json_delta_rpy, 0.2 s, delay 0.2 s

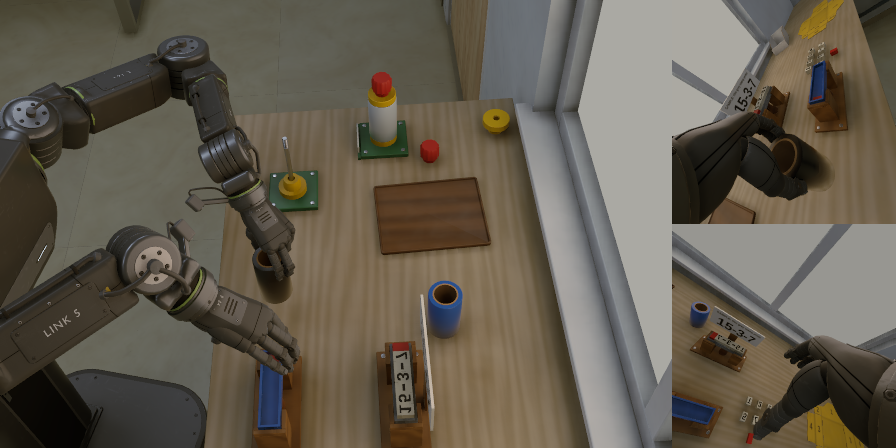R 557 -115 368, 0 0 -100, 100 0 0, 81, tips 13 -10 103, 18 89 104, 3 90 105, -11 90 102, -24 88 86. L 472 156 150, 0 0 -100, -80 61 0, 51, tips 13 -6 105, 20 -70 105, 6 -69 105, -8 -34 49, -18 -34 44. Base. Camera 827 -567 1239, -19 59 -78, 97 22 -7

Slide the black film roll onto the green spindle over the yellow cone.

{"left": {"grip": 0.45, "ring": {"ring_x": -0.9, "ring_y": -1.2, "ring_z": -1.1}}}
